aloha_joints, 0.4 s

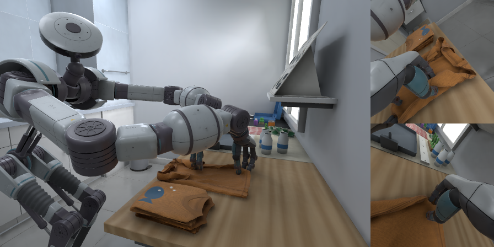R joints 108 30 -68 74 80 -60 -14, 928 -60 22, 1 1 -100, 61 79 1, 33, tips 21 30 153, 30 83 155, 6 82 154. L joints 121 26 -89 88 104 -66 -40, 748 -62 32, 2 14 -99, 13 98 14, 29, tips 22 -33 153, 30 -83 154, 5 -84 154. Torso joints 285. Base. Camera 816 -886 358, -15 97 -19, 99 15 1
[2.106, 0.455, -1.553, 1.535, 1.807, -1.145, -0.695, 0.25, 0.022, -0.033, 0.153, 0.030, -0.083, 0.154, 0.005, -0.084, 0.154, 1.877, 0.519, -1.186, 1.286, 1.393, -1.056, -0.251, 0.27, 0.021, 0.030, 0.153, 0.030, 0.083, 0.155, 0.006, 0.082, 0.154, 0.285, 0.000, 0.000, 0.000]

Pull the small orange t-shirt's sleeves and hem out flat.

[2.106, 0.455, -1.553, 1.533, 1.808, -1.145, -0.696, 0.15, 0.022, -0.040, 0.153, 0.030, -0.077, 0.154, 0.005, -0.077, 0.154, 1.873, 0.520, -1.185, 1.285, 1.393, -1.051, -0.254, 0.16, 0.021, 0.037, 0.153, 0.030, 0.075, 0.155, 0.006, 0.074, 0.154, 0.285, 0.000, 0.000, 0.000]
